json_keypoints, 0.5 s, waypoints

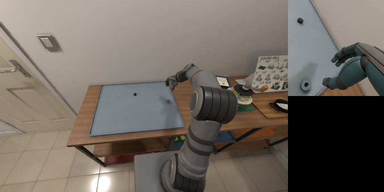R 547 -86 164, 0 -1 -100, 93 37 0, 37, tips 13 14 105, 20 64 105, 5 65 105. Base. Head -6 47. Camera 19 150 662, 68 -7 -73, -10 -99 0
{"arm": {"points": [547.6, -84.9, 283.6, 520.6, -96.3, 163.7, 574.1, -75.3, 163.5], "thumb": [12.7, 14.4, 104.5], "index": [19.6, 64.2, 104.8], "middle": [5.3, 64.7, 105.1]}, "base": [0.0, 0.0, 0.000], "head": [-0.101, 0.820]}

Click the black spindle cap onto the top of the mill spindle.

{"arm": {"points": [622.8, 94.8, 198.7, 598.2, 81.1, 78.7, 648.1, 107.2, 78.7], "thumb": [13.0, 14.6, 104.5], "middle": [5.2, 64.2, 105.6]}, "base": [0.0, 0.3, 0.000], "head": [-0.103, 0.820]}
